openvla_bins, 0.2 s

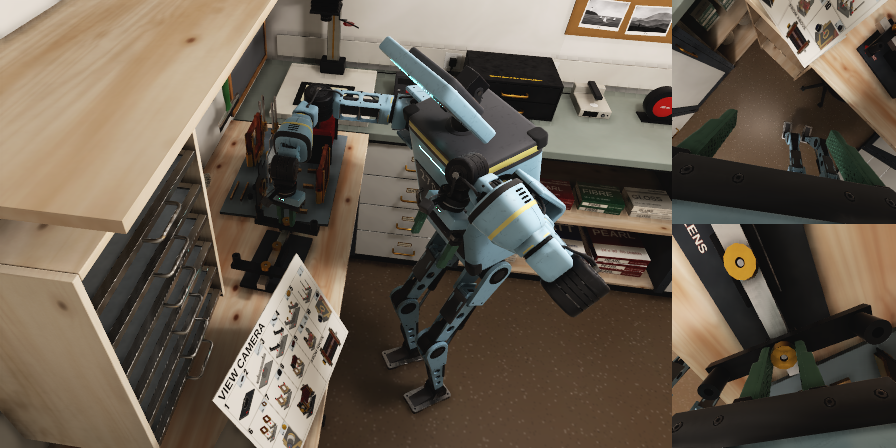R -157 -11 1599, -4 74 68, -91 -30 28, 28. L 216 50 1169, -27 77 58, -37 -64 67, 110. Base. Camera 1175, 3 -73 -68

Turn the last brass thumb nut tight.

127 128 128 125 194 189 51 128 128 128 128 128 128 255 128 128 128
